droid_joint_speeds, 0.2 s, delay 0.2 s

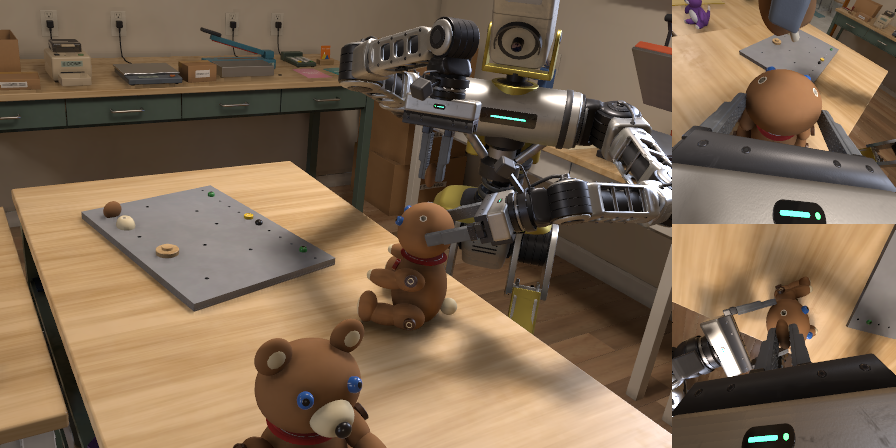R joints 111 15 -85 59 -84 103 51, 553 -97 269, 15 0 -99, -10 -99 -1, 16. L joints 79 19 -71 65 -51 61 -63, 537 -70 172, -9 -90 -42, -100 9 0, 100. Torso joints 357. Base. Camera 1607 17 625, -89 -22 -40, -28 96 8

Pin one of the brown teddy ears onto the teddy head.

[-0.02, -0.03, -0.02, -0.07, -0.02, -0.03, -0.05, 1.00, 0.00, 0.00, 0.00, 0.00, 0.00, 0.00, 0.00, 0.18, 0.000, 0.000, 0.000, 0.00]
